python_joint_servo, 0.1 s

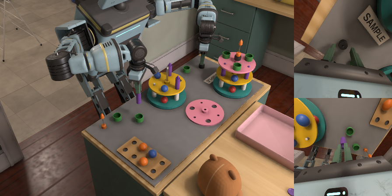R joints 136 49 -96 113 -76 93 36, 456 -221 167, 1 0 -100, 47 -88 0, 8. L joints 125 66 -101 119 91 -85 83, 434 315 59, 0 0 -100, 50 -87 0, 46. Torso joints 404. Base. Camera 1229 -957 1022, -53 55 -65, 72 69 -1
right.servo_j([2.371, 0.850, -1.670, 1.969, -1.318, 1.625, 0.626])
right.gripper.move(0.008)
left.servo_j([2.174, 1.145, -1.756, 2.082, 1.590, -1.488, 1.449])
left.gripper.move(0.046)
torso.move(0.404)
base.move(0.000, 0.000, 0.000)

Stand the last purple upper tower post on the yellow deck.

right.servo_j([2.393, 0.729, -1.619, 1.952, -1.257, 1.647, 0.641])
right.gripper.move(0.000)
left.servo_j([2.177, 1.147, -1.753, 2.084, 1.592, -1.490, 1.449])
